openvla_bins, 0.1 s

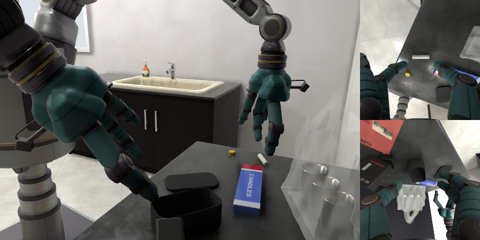R -83 92 568, 55 69 47, -30 -36 88, 115, tips 0 -73 232, 37 70 234, 0 70 234, -37 164 207. L 274 64 934, -1 96 29, 4 29 -96, 87, tips 0 60 232, 37 -161 209, 0 -55 235, -37 -161 209. Camera 1228, 0 -96 -29

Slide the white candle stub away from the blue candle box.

128 129 128 126 126 127 146 128 128 128 128 128 128 128 128 128 128 128 128 129 132 129 128 128 128 112 128 128 128 128 128 128 128 128 128 128 128 128
